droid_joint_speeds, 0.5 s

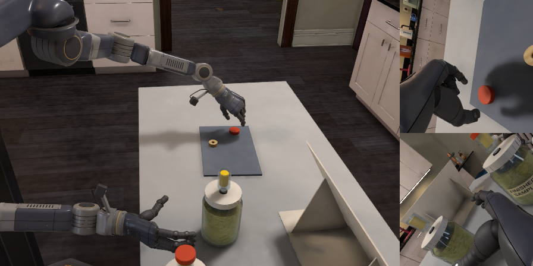R joints 32 -9 -62 83 53 20 30, 503 42 137, 64 77 -4, 77 -64 0, 96, tips 15 -26 115, 21 120 115, 4 121 116, -13 120 113, -28 114 95. L joints 83 68 -98 51 102 -31 -74, 487 639 64, 14 40 -90, -94 34 0, 36, tips 15 -12 124, 15 -81 126, 7 -44 74, -10 -40 66, -21 -39 59. Torso joints 645. Base. Camera 766 -584 856, -27 78 -57, 94 34 2

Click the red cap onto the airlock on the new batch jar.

[0.00, 0.00, 0.00, 0.00, 0.00, 0.00, 0.00, 0.00, 0.000, 0.000, 0.000, 0.000, 0.000, 0.000, 0.000, 0.000, 0.000, 0.000, 0.000, 0.000, 0.000, 0.000, 0.000, -0.09, -0.19, 0.12, -0.22, 0.03, 0.03, -0.26, 0.72, 0.000, -0.011, 0.000, 0.000, 0.010, 0.000, 0.000, 0.000, 0.000, 0.000, 0.000, 0.000, 0.000, 0.000, 0.000, 0.000, 0.000, 0.000, 0.000]
